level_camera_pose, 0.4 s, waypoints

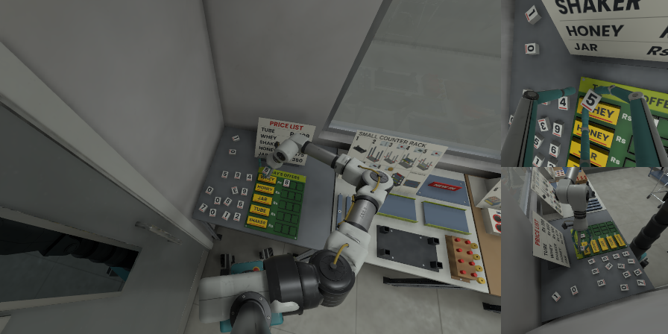R 72 1087 546, -27 94 19, 78 33 -54, 46, tips 0 -28 200, 25 16 200, -25 17 200. Base. Camera 1155, 0 89 46, 100 0 0
R518772386473594519578533446046t500500500i500500500m500500500 B500500500

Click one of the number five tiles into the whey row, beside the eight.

R543772374469594512588533466029i498498499m504496500
